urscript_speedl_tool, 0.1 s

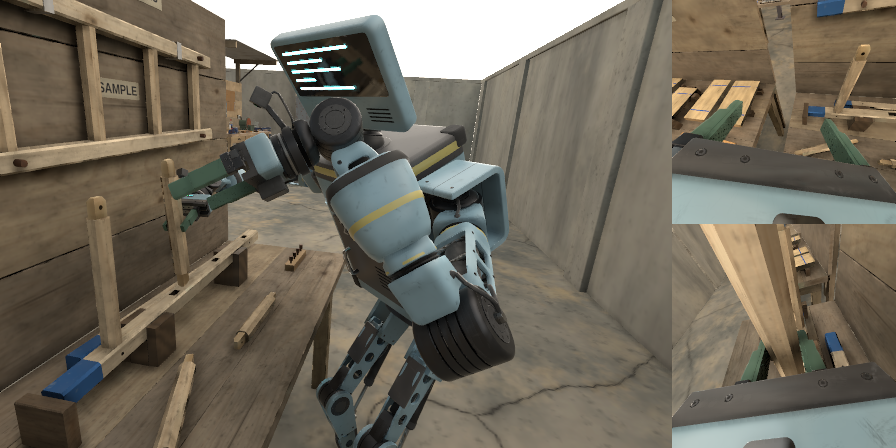R -405 300 960, -9 38 -92, -99 4 11, 38. L -180 114 512, -88 46 -10, 7 33 94, 110. Base. Camera 620, 2 27 96, 100 -6 0

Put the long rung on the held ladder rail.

speedl(in_tool([-0.049, 0.043, -0.002, -0.19, 0.19, -0.02]), a=5) # right
rq_move(255) # right
speedl(in_tool([0.000, 0.000, 0.000, 0.00, 0.00, 0.00]), a=5) # left
rq_move(0) # left
set_base([0.000, 0.000, 0.00])
